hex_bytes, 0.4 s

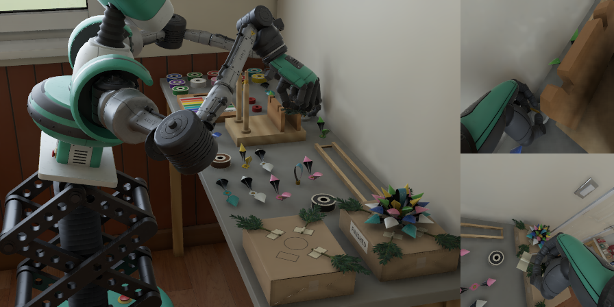R 153 515 1335, 0 100 0, 92 0 -39, 0, tips 18 37 106, 19 51 108, 7 45 65, -10 42 58, -22 41 52. L 242 767 1952, 10 100 -2, -95 10 29, 5, tips 17 -32 107, 18 -62 108, 6 -43 74, -10 -40 66, -21 -39 60. Base. Camera 774, 0 42 91, 100 0 0

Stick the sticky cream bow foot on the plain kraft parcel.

800800800800800800FFF800800800800800800800800800800800800800800800800800800800800800FFF8017D37F380C854804800800800800800800800800800800800800
